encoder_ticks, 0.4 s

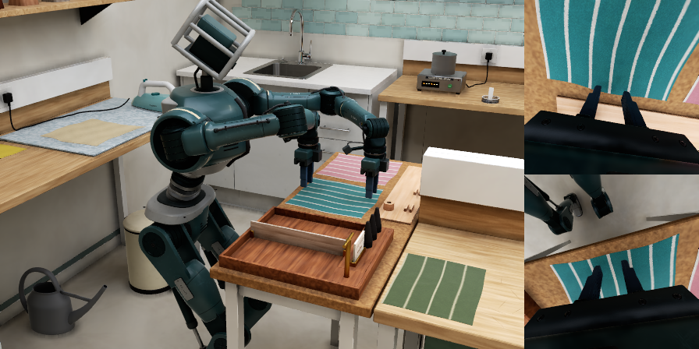R joints 104 -12 -103 91 -76 75 -73, 311 143 916, 0 -1 -100, 13 99 -1, 35. L joints 91 26 -93 80 -89 88 -134, 530 118 919, -1 0 -100, 13 99 0, 37. Torso joints 361. Base. Camera 797 -1597 1642, -32 87 -36, 94 35 0
3226,1908,873,3081,1182,2896,1215,35,3080,2346,992,2956,1041,3046,527,37,361,0,0,2048

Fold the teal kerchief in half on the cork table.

3206,1904,850,3079,1162,2878,1218,35,3057,2343,983,2948,1025,3024,524,37,361,0,0,2048
